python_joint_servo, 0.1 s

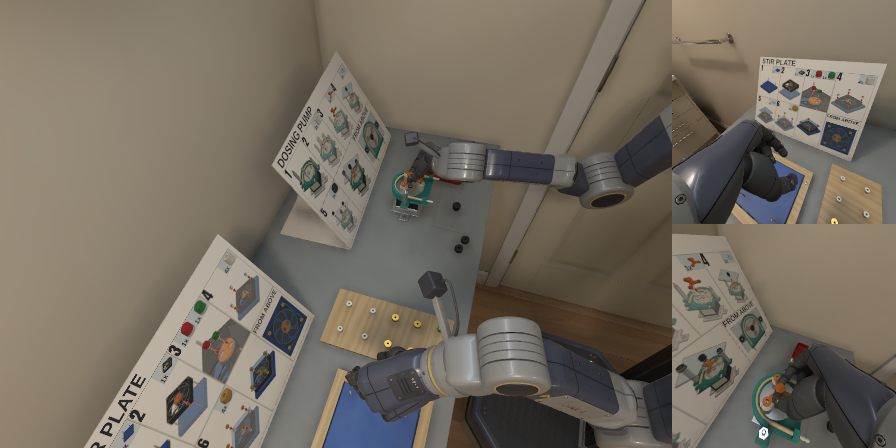R joints 4 25 -28 83 -32 -92 112, 568 -205 913, 46 4 -89, 9 -100 0, 4, tips 15 33 124, 16 59 125, 7 45 62, -10 42 56, -22 42 51. L joints 5 14 9 118 -4 -86 44, 497 285 1018, 37 -31 -88, -64 -77 0, 15, tips 15 -26 124, 15 -68 125, 6 -43 74, -10 -40 66, -21 -39 59. Torso joints 654. Base. Camera 422 451 1635, 30 -51 -81, -92 -38 -9
right.servo_j([0.068, 0.434, -0.488, 1.447, -0.558, -1.607, 1.960])
right.gripper.move(0.004)
right.move_thumb(0.015, 0.033, 0.124)
right.move_index(0.016, 0.059, 0.125)
right.move_middle(0.007, 0.045, 0.062)
right.move_ring(-0.010, 0.042, 0.056)
right.move_little(-0.022, 0.042, 0.051)
left.servo_j([0.093, 0.239, 0.149, 2.061, -0.075, -1.499, 0.767])
left.gripper.move(0.015)
left.move_thumb(0.015, -0.026, 0.124)
left.move_index(0.015, -0.068, 0.125)
left.move_middle(0.006, -0.043, 0.074)
left.move_ring(-0.010, -0.040, 0.066)
left.move_little(-0.021, -0.039, 0.059)
torso.move(0.654)
base.move(0.000, 0.000, 0.000)

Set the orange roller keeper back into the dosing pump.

right.servo_j([0.067, 0.428, -0.488, 1.437, -0.559, -1.594, 1.968])
right.gripper.move(0.000)
right.move_thumb(0.016, 0.044, 0.121)
right.move_index(0.017, 0.048, 0.121)
right.move_ring(-0.011, 0.042, 0.056)
left.move_thumb(0.015, -0.025, 0.124)
left.move_index(0.015, -0.067, 0.125)
left.move_little(-0.022, -0.039, 0.059)
